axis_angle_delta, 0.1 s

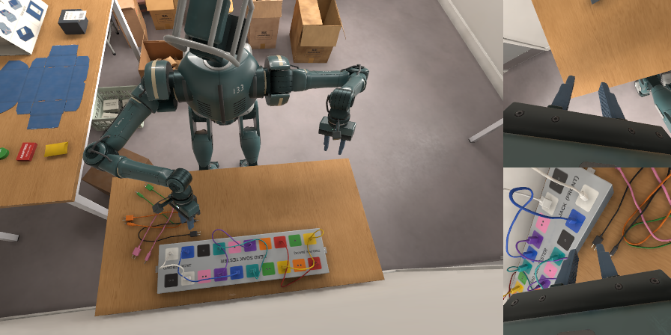R 513 -159 140, 44 -7 -89, -67 -69 -28, 32. L 315 398 256, 34 12 -93, -52 -80 -30, 42. Base. Camera 711 19 1045, -40 8 -91, 10 99 4

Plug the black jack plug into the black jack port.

right position: -1.5 -0.6 -0.3; rotation: 0.62 0.53 -0.58 9.4
left position: 0.0 0.0 0.0
